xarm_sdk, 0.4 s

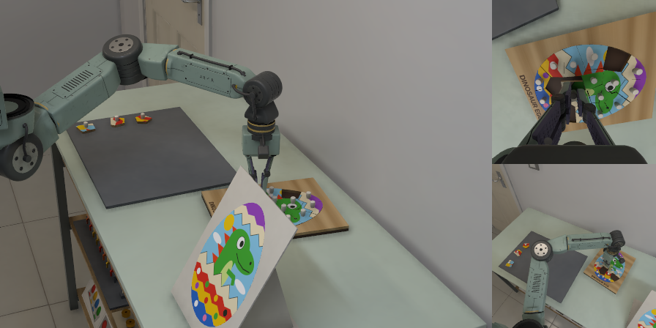R 769 -118 892, 0 0 -100, 94 -34 0, 9. Base. Camera 126 -1505 1766, 35 81 -47, 92 -39 2
arm.set_servo_cartesian([769.2, -118.0, 892.4, -179.8, -0.2, 70.4])
arm.set_gripper_position(66)
base.move(0.0, 0.0, 0.0)

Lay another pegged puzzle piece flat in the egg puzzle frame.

arm.set_servo_cartesian([769.1, -118.8, 886.7, -180.0, 0.2, 70.9])
arm.set_gripper_position(3)
